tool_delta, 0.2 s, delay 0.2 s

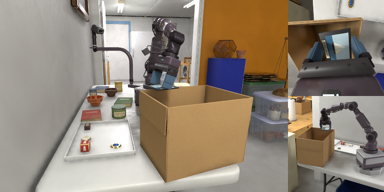R 66 126 706, -32 94 -13, -45 -3 89, 81. Camera 424, 0 24 97, 100 0 0

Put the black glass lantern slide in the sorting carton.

R448440557504500493494
